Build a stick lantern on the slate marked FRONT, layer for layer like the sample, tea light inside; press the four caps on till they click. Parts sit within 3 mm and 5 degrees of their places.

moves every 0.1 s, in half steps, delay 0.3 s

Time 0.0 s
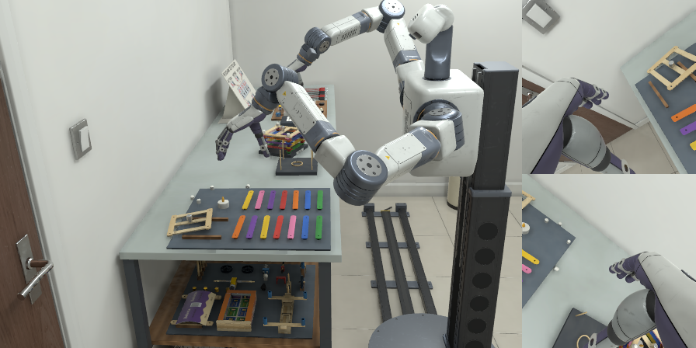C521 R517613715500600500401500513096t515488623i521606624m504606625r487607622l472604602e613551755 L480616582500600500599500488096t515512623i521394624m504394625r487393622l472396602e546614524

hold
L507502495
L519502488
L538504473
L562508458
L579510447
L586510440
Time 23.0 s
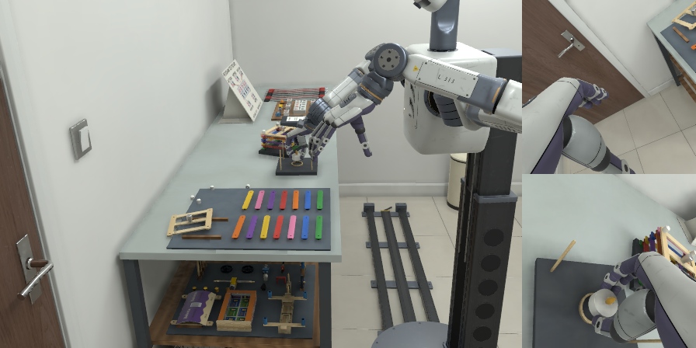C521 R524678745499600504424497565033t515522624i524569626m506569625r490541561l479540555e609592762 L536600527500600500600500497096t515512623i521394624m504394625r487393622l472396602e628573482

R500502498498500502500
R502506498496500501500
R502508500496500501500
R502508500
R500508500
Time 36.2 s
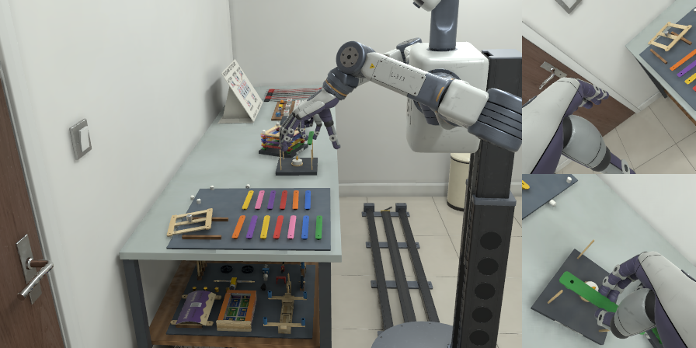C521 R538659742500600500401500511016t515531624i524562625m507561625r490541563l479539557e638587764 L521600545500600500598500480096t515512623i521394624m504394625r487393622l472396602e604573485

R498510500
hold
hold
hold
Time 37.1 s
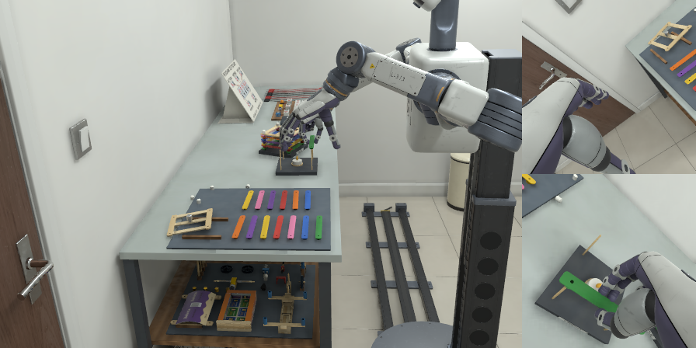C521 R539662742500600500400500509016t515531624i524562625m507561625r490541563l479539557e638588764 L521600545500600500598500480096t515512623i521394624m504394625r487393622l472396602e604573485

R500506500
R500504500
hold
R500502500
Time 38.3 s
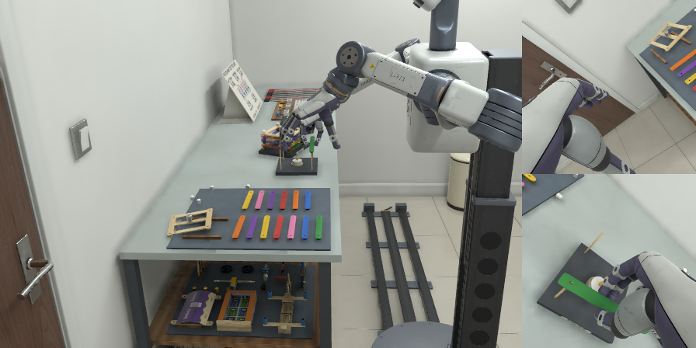C521 R539665742500600499400500510016t515531624i524562625m507561625r490541563l479539557e637588764 L521600545500600500598500480096t515512623i521394624m504394625r487393622l472396602e604573485

R500566500
R500560500
R500542500500500500500
R500526500t500502500m500499500
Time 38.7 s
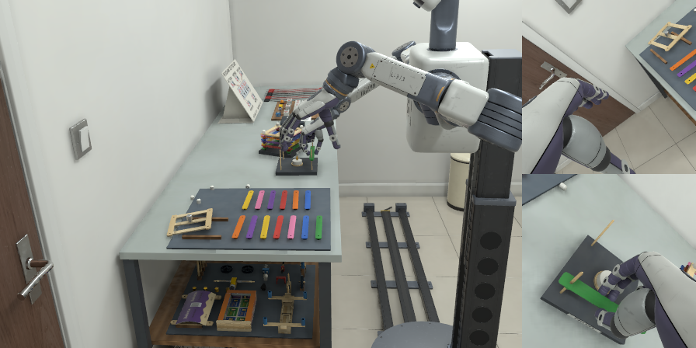C521 R539675742500600498400500510016t515531624i524562625m507561625r490541563l479539557e635591764 L521600545500600500598500480096t515512623i521394624m504394625r487393622l472396602e604573485

R500512500t500501500i500499500
Rt500499500i500501500m500501500
Rt500497500i500504500m500503500
hold
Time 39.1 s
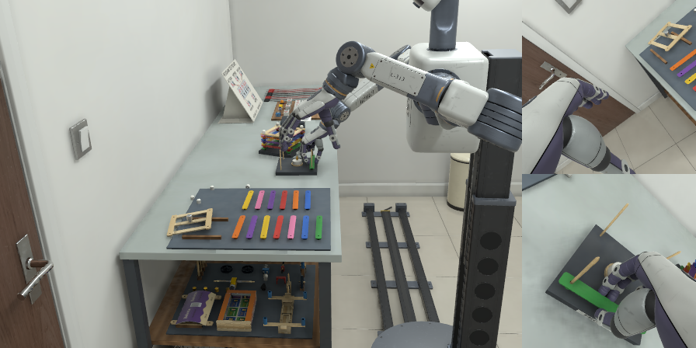C521 R539683742500600498400500510016t515530624i524562625m507561625r490541563l479539557e632594764 L521600545500600500598500480096t515512623i521394624m504394625r487393622l472396602e604573485

Rm500504500
Ri500502500r500500502l500500501
Rl500500502
Rr500500502
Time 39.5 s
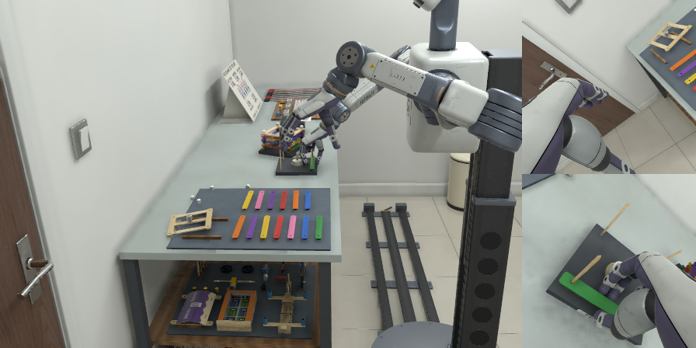C521 R539684742500600498400500510022t515528624i524565625m507564625r490541563l479539557e632595764 L521600545500600500598500480096t515512623i521394624m504394625r487393622l472396602e604573485

hold
hold
R500482500
R500462500
R500430500r500500501
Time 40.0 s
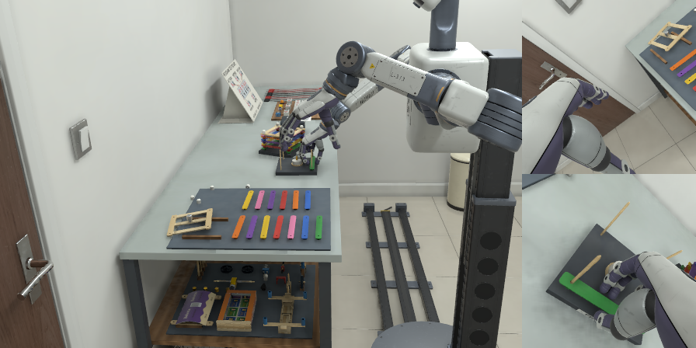C521 R539684742500600498400500510024t515528624i524566625m507566625r490541565l479539559e632595764 L521600545500600500598500480096t515512623i521394624m504394625r487393622l472396602e604573485

R500404498l500500501
R500390492
R499394477
R496430442
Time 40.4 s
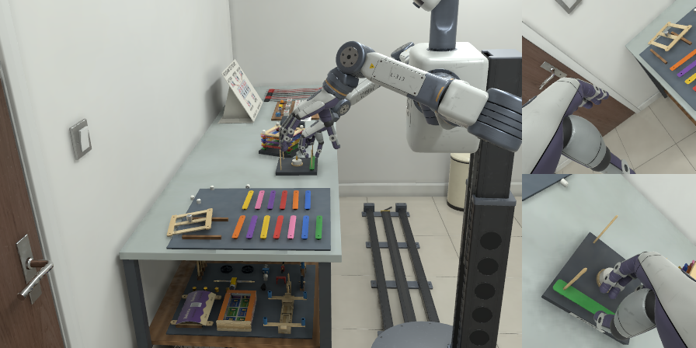C521 R539674742500600498401500510024t515528624i524566625m507566625r490541565l479539559e634592764 L521600545500600500598500480096t515512623i521394624m504394625r487393622l472396602e604573485

R495470407
R491498386e442528504
R492506384500502498500e430532504
R492510382
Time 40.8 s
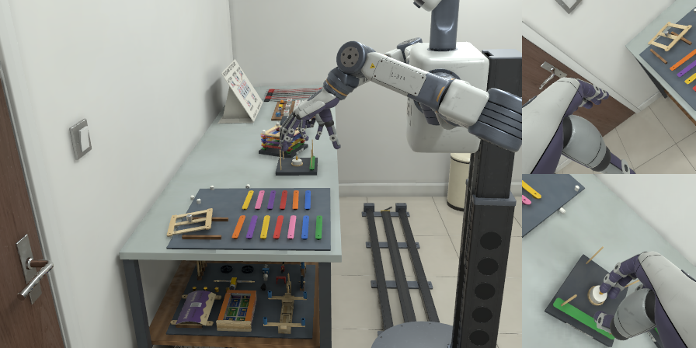C521 R539656734499600498400500510024t515527624i524566625m507566625r490541566l479539560e638587764 L521600545500600500598500480096t515512623i521394624m504394625r487393622l472396602e604573485

R495514380
R494516384500500500500
R493518386
R494522384500502500500e388560460
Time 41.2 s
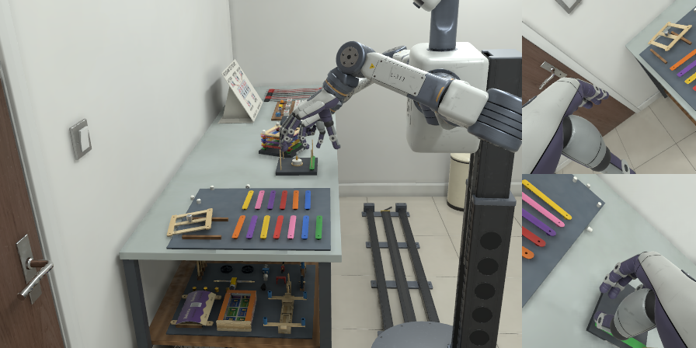C521 R537657710500600498401500511024t515527624i524566625m507566625r490541566l479539560e624594764 L521600545500600500598500480096t515512623i521394624m504394625r487393622l472396602e604573485

R494522384e384558447
R494520384
R494520384
R494522382
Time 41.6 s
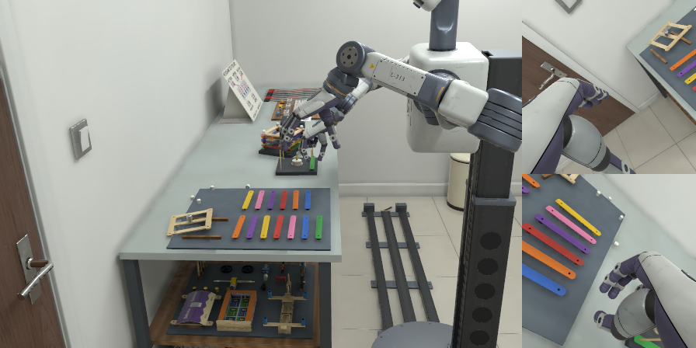C521 R536661686500600498401500512024t515527624i524566625m507566625r490541566l479539560e604606759 L521600545500600500598500480096t515512623i521394624m504394625r487393622l472396602e604573485

R496522385502500500500e408554403
R495522387502502500500e416548396
R493520386e427544393
R494520384e440540389
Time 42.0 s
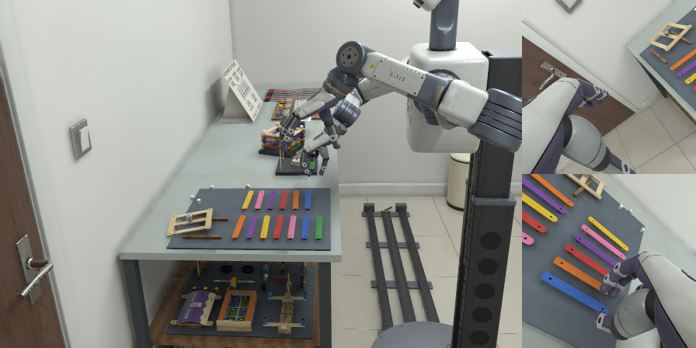C521 R534666663500600499401500512024t515527624i524566625m507566625r490541566l479539560e582619744 L521600545500600500598500480096t515512623i521394624m504394625r487393622l472396602e604573485

R494520382e449534385
R496522385e459530385
R494522384500502500500e465526384
R494522391e474522388
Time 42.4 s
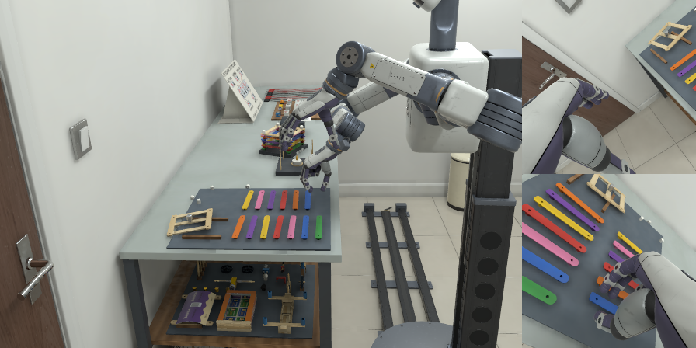C521 R533670639500600500401500513024t515527624i524566625m507566625r490541566l479539560e566628722 L521600545500600500598500480096t515512623i521394624m504394625r487393622l472396602e604573485

R494522403e486516403
R498526434
R499528465
R500522490
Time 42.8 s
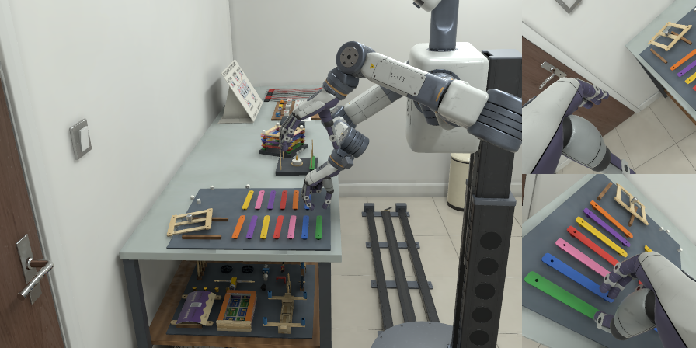C521 R532674616500600500401500514024t515527624i524566625m507566625r490541566l479539560e559633698 L521600545500600500598500480096t515512623i521394624m504394625r487393622l472396602e604573485

hold
hold
hold
R500512500
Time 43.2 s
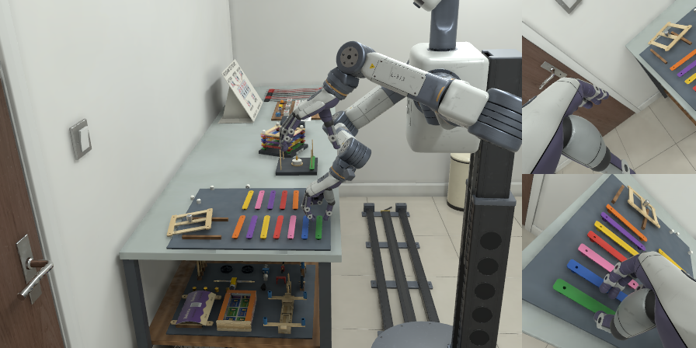C521 R531679609500600500401500514024t515527624i524566625m507566625r490541566l479539560e559636689 L521600545500600500598500480096t515512623i521394624m504394625r487393622l472396602e604573485

R502526500
R502532500
R500528500
R500522500
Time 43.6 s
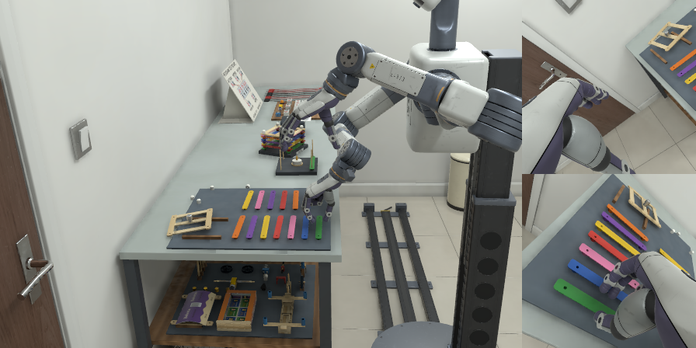C521 R531681609500600500401500514024t515527624i524566625m507566625r490541566l479539560e559636689 L521600545500600500598500480096t515512623i521394624m504394625r487393622l472396602e604573485

R500516500
R500508500
hold
hold
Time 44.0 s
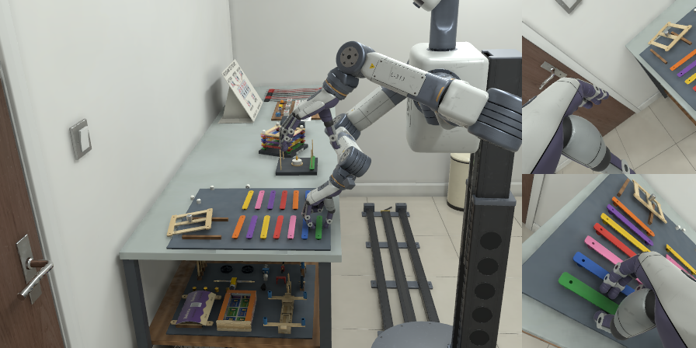C521 R532686609500600500401500514024t515527624i524566625m507566625r490541566l479539560e561638689 L521600545500600500598500480096t515512623i521394624m504394625r487393622l472396602e604573485

Rt500505500i500495500m499495500
hold
Rt500505500i500495500m500495500
Rt500504500i500495500m500495500
Rt500502500i500499500m500499500
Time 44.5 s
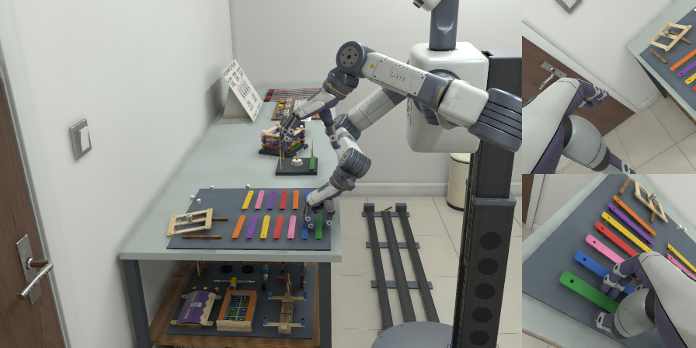C521 R532687609500600500401500514020t515529624i524564625m506564625r490541566l479539560e561639689 L521600545500600500598500480096t515512623i521394624m504394625r487393622l472396602e604573485

Rt500503499m500499499r500500499l500500499
Rr500500498l500500498
R500498500r500500497
R500496500i500499499l501500498
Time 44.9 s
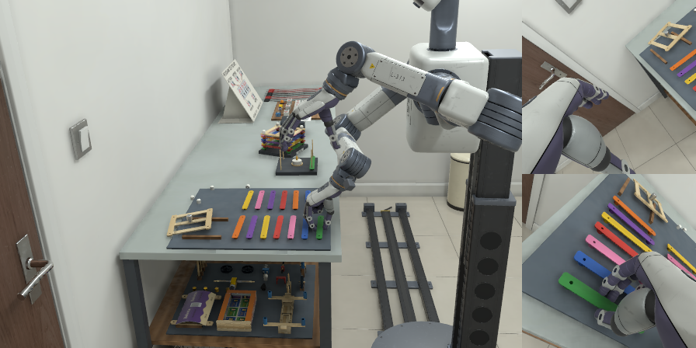C521 R532687609500600500401500514016t515531625i524561626m506561626r490541566l479539560e561639689 L521600545500600500598500480096t515512623i521394624m504394625r487393622l472396602e604573485

R500494500
hold
hold
hold
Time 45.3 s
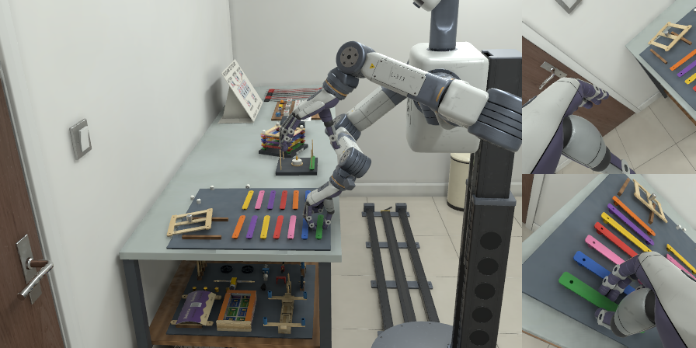C521 R532686609500600500401500514016t515531624i524562625m506562625r490541563l479539557e561639689 L521600545500600500598500480096t515512623i521394624m504394625r487393622l472396602e604573485

R500482500e490488500
R499464504
R495442525
R490434555
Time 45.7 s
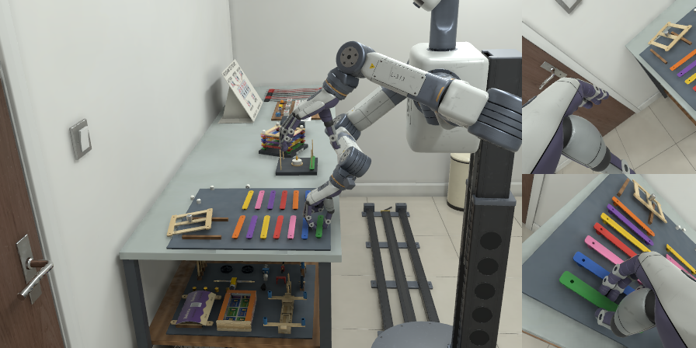C521 R532686609500600500401500514016t515531624i524562625m506562625r490541563l479539557e561639689 L521600545500600500598500480096t515512623i521394624m504394625r487393622l472396602e604573485

R484444585
R482466603e510470600
R480476614e520466610
R480478614e530466611
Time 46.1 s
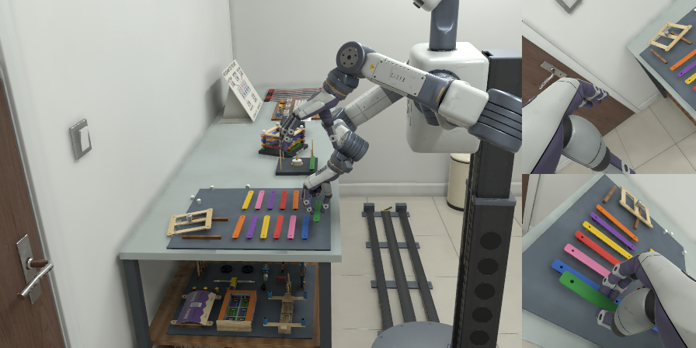C521 R530674616500600500401500514016t515531624i524562625m506562625r490541563l479539557e559634694 L521600545500600500598500480096t515512623i521394624m504394625r487393622l472396602e604573485

R480480612e539466606
R480480614e546462604
R478478614e553458599
R478478612e558458592
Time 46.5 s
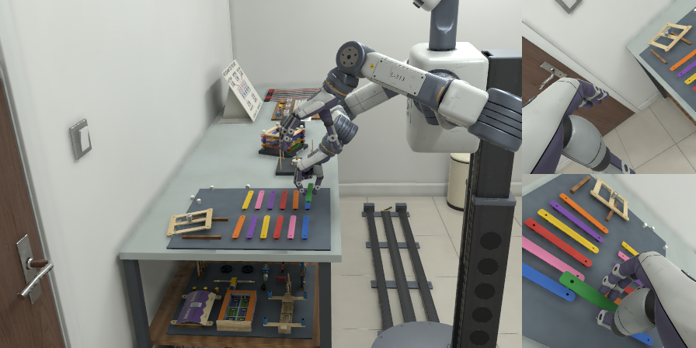C521 R526669639500600499401500514016t515531624i524562625m506562625r490541563l479539557e563628716 L521600545500600500598500480096t515512623i521394624m504394625r487393622l472396602e604573485

R480478614502498500500e564456585
R480480612e567456580
R480480612e571454572
R480478614t501503499
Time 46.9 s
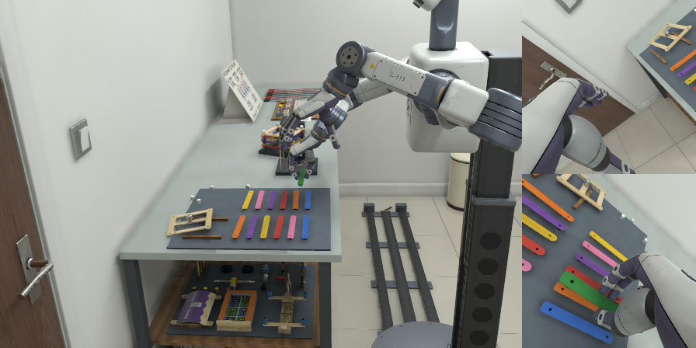C521 R522664662500600500401500514016t515531624i524562625m506562625r490541563l479539557e573620736 L521600545500600500598500480096t515512623i521394624m504394625r487393622l472396602e604573485

R480480614
R480482614
R480484612
R478486614
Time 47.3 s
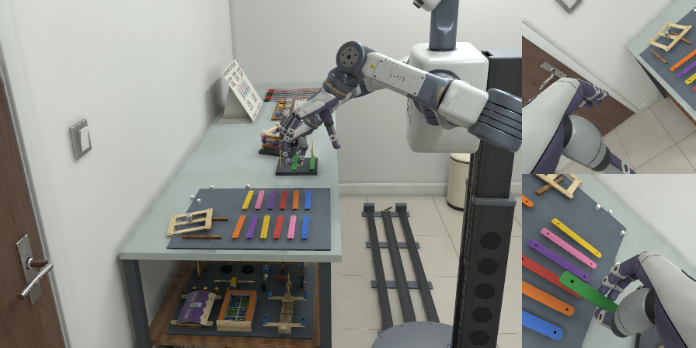C521 R518660686500600500401500513016t515531624i524562625m506562625r490541563l479539557e587611751 L521600545500600500598500480096t515512623i521394624m504394625r487393622l472396602e604573485

R478490614e554464526
R478490614
R480492616
R480494614
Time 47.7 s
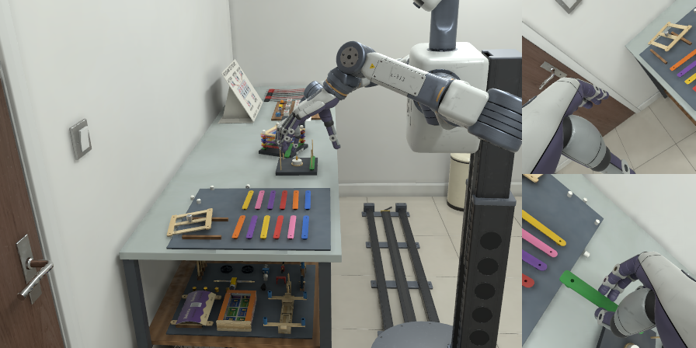C521 R514657709500600500401500513016t516531624i524562625m506562625r490541563l479539557e601604759 L521600545500600500598500480096t515512623i521394624m504394625r487393622l472396602e604573485

R481496610
R482498605
R486508575
R491518543
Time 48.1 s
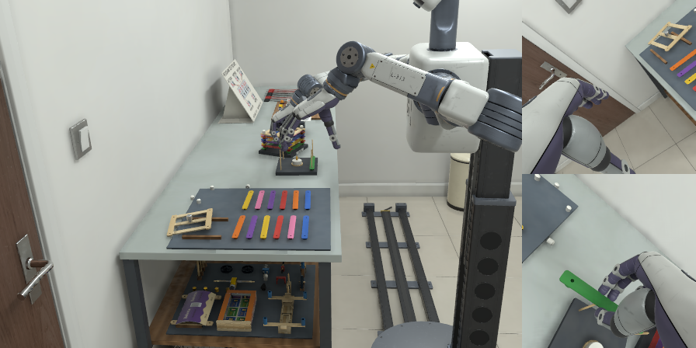C521 R510655732500600500401500513016t516531624i524562625m506562625r490541563l479539557e610598762 L521600545500600500598500480096t515512623i521394624m504394625r487393622l472396602e604573485

R497516516
R499508504
hold
hold
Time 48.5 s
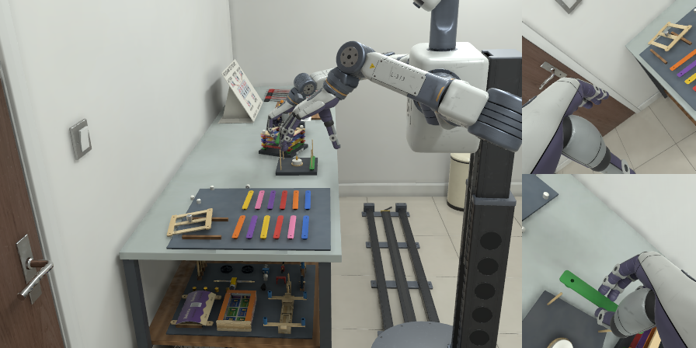C521 R508657746500600500401500513016t516531624i524562625m506562625r490541563l479539557e612598763 L521600545500600500598500480096t515512623i521394624m504394625r487393622l472396602e604573485

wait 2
R507508497500496500500
R511516496502492498500
R511520496
R504516499
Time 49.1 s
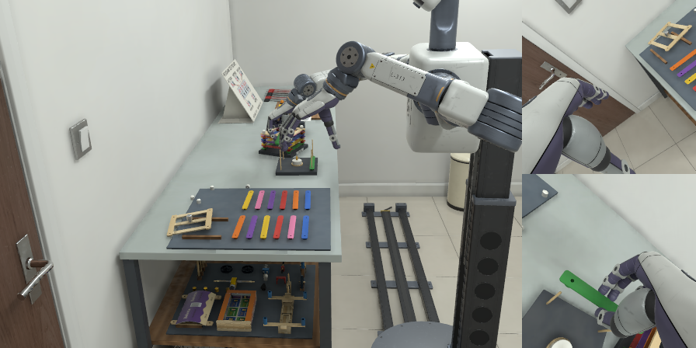C521 R508658746500600500401500513016t516531624i524562625m506562625r490541563l479539557e612598763 L521600545500600500598500480096t515512623i521394624m504394625r487393622l472396602e604573485

R500512500
R500508500
hold
R500502500
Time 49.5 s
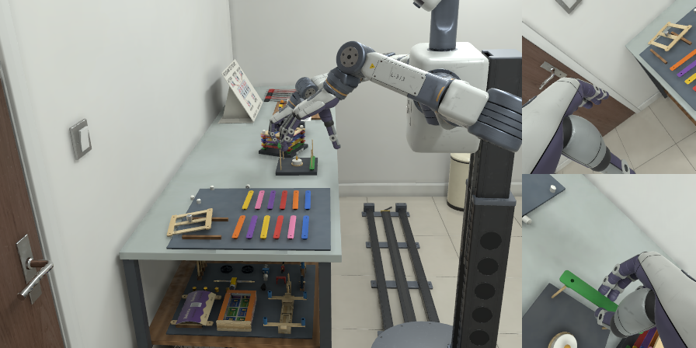C521 R510661746501600501400500509016t516531624i524562625m506562625r490541563l479539557e613598763 L521600545500600500598500480096t515512623i521394624m504394625r487393622l472396602e604573485

hold
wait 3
R500502500
R500504500
R500508500
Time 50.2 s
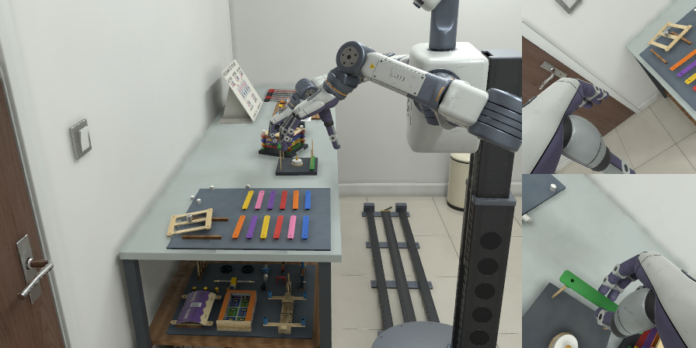C521 R509662745500600501400500509016t516531624i524562625m506562625r490541563l479539557e612599763 L521600545500600500598500480096t515512623i521394624m504394625r487393622l472396602e604573485

R500508500
R500510500
R500518500
R500532500
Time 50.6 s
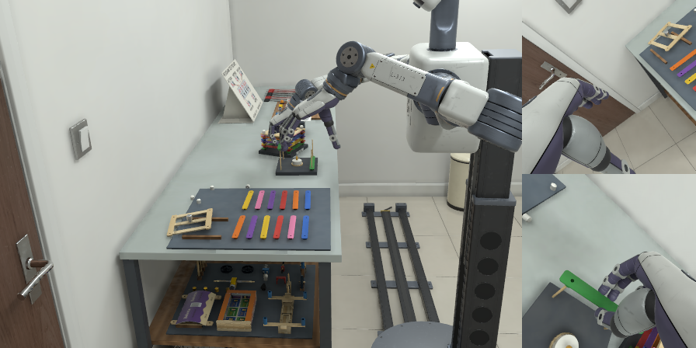C521 R509663745500600501400500509016t516531624i524562625m506562625r490541563l479539557e612599762 L521600545500600500598500480096t515512623i521394624m504394625r487393622l472396602e604573485

R500550502
R500564502e487512495
R500568500t500501500e487518493
R498562500e487518493
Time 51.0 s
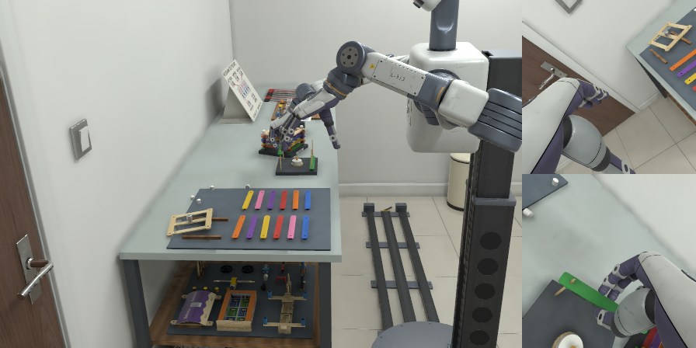C521 R509668745500600501400500509015t516532624i524562625m506561625r490541563l479539557e612600762 L521600545500600500598500480096t515512623i521394624m504394625r487393622l472396602e604573485

R504556499e491518494
R509560498r500500503e495520495
R511560496t499499500i500501500m500501500r500500503
Rt499496500i500503500m500504500r500500502l500500502
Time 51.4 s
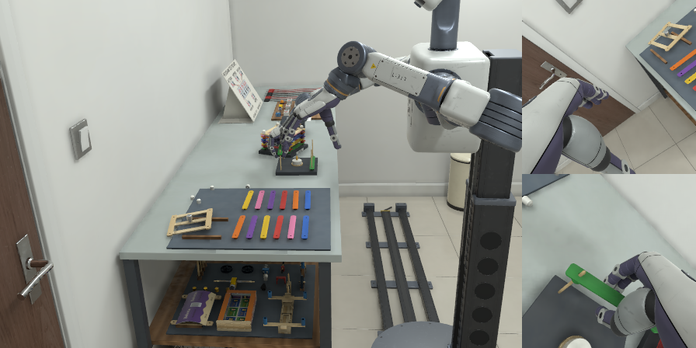C521 R508676746498600503400498509012t516534624i524561625m506560625r490541557l479539557e609603761 L522600544500600500598500480096t515512623i521394624m504394625r487393622l472396602e604573485

R500498502498500502500t499494501i500505501m500506501r500500502
hold
Rt499496500m500503500r500500502l500500502
Rt500498500i500501500r500500502l500500501
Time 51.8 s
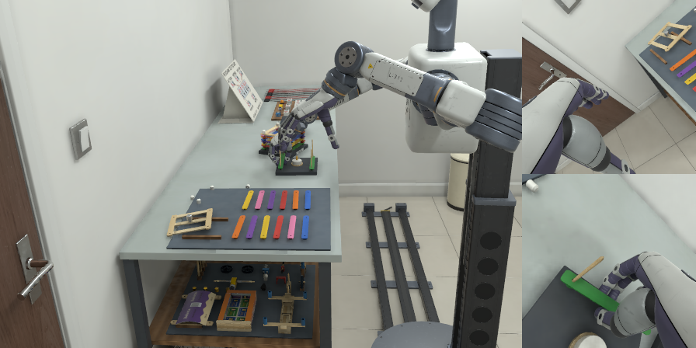C521 R509684746501600501400501509016t516532624i524563625m506563625r490541561l479539558e608606760 L521600546500600500598500480096t515512623i521394624m504394625r487393622l472396602e604574485

hold
Rr500500502
hold
Rr500499501
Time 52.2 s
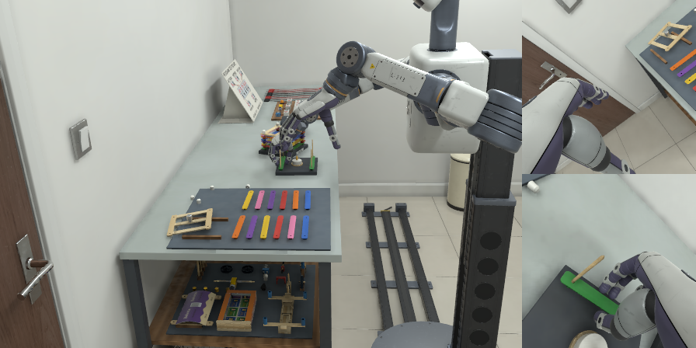C521 R509684746500600501400500509024t515527624i524566626m506567625r490541564l478539560e609606760 L521600545500600500598500480096t515512623i521394624m504394625r487393622l472396602e604574485

hold
R500492500t500501500
R500476500
R500446500
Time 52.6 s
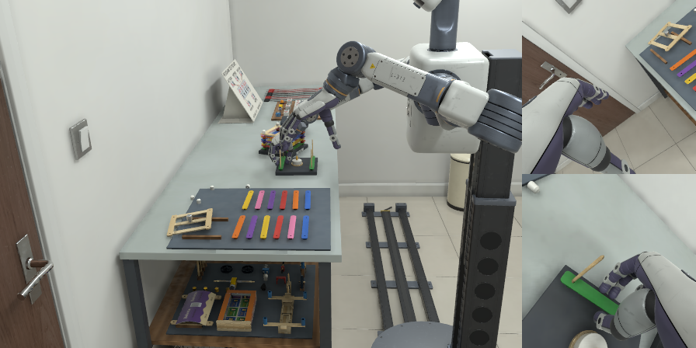C521 R509683745500600501400500509025t515527624i524566626m506567625r490540566l479539560e609606760 L521600545500600500598500480096t515512623i521394624m504394625r487393622l472396602e604574485

R500416500
R499394496
R499390487
R498412461
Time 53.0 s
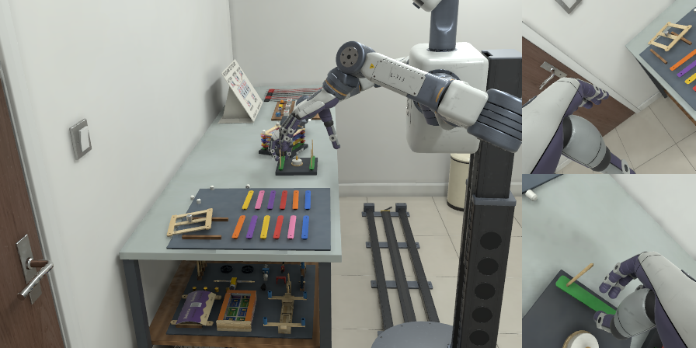C521 R509676746500600501400500509024t515527624i524566626m506567625r490540566l479539560e610604761 L521600545500600500598500480096t515512623i521394624m504394625r487393622l472396602e604574485

R498452422
R498488393e467504493
R496502383
R496510383
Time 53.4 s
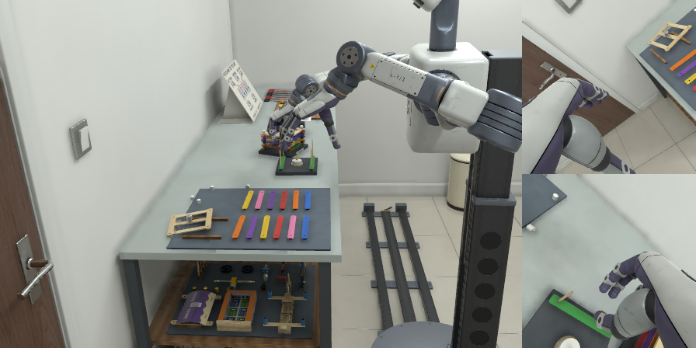C521 R509657740500600501400500509024t515528624i524566626m506567625r490540566l479539560e612598763 L521600545500600500598500480096t515512623i521394624m504394625r487393622l472396602e604574485

R498518383498502500500
R498524383
R497530387
R497534389e433538459
